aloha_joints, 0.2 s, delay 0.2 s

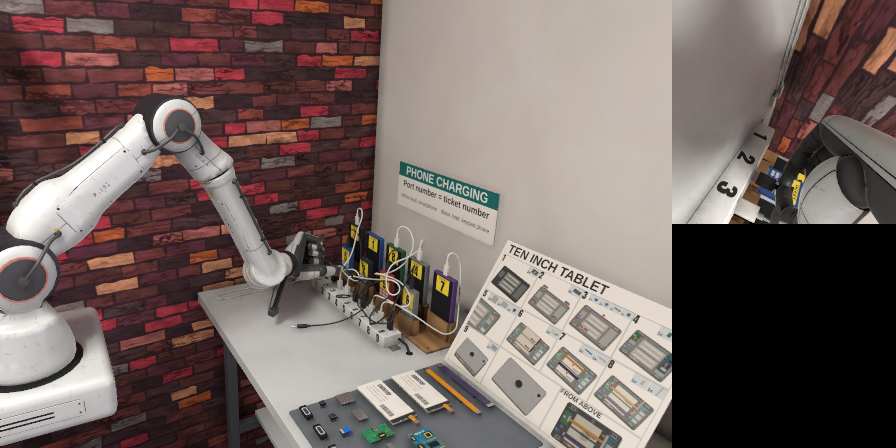R joints -15 47 107 -5 -63 -54, 798 240 77, 96 -8 -25, 8 100 0, 0, tips 24 57 155, 26 75 157, 9 64 89, -15 61 79, -32 60 72. Torso joints 568. Base. Camera 134 -944 662, 46 83 -32, 88 -48 3
[-0.256, 0.823, 1.869, -0.092, -1.107, -0.947, 0.00, 0.024, 0.057, 0.155, 0.026, 0.075, 0.157, 0.009, 0.064, 0.089, -0.015, 0.061, 0.079, -0.032, 0.060, 0.072, 0.568, 0.000, 0.000, 0.000]

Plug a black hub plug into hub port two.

[-0.258, 0.823, 1.877, -0.086, -1.113, -0.948, 0.00, 0.026, 0.069, 0.149, 0.029, 0.063, 0.150, 0.009, 0.064, 0.089, -0.014, 0.061, 0.080, -0.031, 0.060, 0.072, 0.568, 0.000, 0.000, 0.000]
